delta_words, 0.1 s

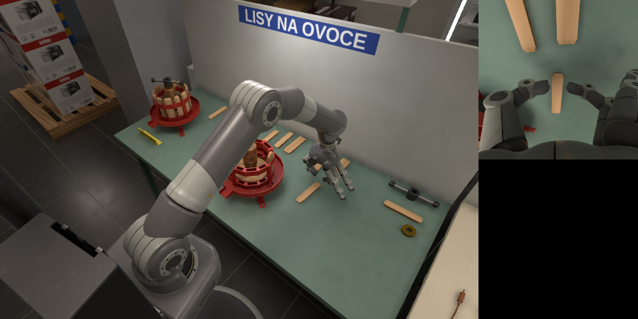R 261 876 762, 0 100 0, 66 0 -75, 29, tips 0 -28 158, 30 122 159, 0 25 160, -30 125 157. Base. Camera 926, -5 70 71, 100 7 0

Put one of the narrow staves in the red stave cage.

R down 7 tipaway 0 open 1t500500500i500503497m500500500r500500500
